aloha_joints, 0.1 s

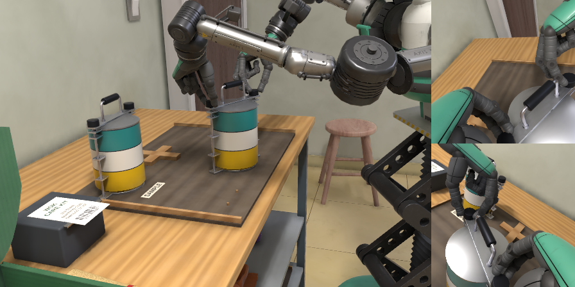R joints 131 42 -111 124 71 -62 103, 481 -27 1011, 3 33 -94, 99 -13 -1, 15, tips 15 34 123, 25 62 125, 5 67 125, -10 43 56, -22 41 51. L joints 89 17 -51 50 96 -94 -34, 596 59 1008, -32 -9 -94, -30 95 1, 16, tips 15 -31 124, 23 -60 125, 5 -63 125, -10 -42 56, -22 -42 51. Torso joints 214. Base. Camera 649 1037 1241, -6 -94 -33, -100 8 -5
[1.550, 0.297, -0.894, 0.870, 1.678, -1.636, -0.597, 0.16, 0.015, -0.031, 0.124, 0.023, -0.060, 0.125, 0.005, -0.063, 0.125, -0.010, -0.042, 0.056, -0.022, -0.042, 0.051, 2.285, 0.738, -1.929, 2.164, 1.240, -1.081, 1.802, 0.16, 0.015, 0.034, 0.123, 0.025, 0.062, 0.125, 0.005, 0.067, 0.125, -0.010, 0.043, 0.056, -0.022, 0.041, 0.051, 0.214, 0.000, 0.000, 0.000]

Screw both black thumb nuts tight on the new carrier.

[1.551, 0.297, -0.895, 0.869, 1.677, -1.637, -0.595, 0.01, 0.015, -0.049, 0.118, 0.022, -0.051, 0.122, 0.005, -0.054, 0.121, -0.010, -0.043, 0.055, -0.022, -0.041, 0.051, 2.285, 0.740, -1.930, 2.166, 1.242, -1.081, 1.801, 0.00, 0.017, 0.053, 0.117, 0.022, 0.051, 0.121, 0.005, 0.057, 0.122, -0.011, 0.043, 0.056, -0.021, 0.041, 0.051, 0.214, 0.000, 0.000, 0.000]
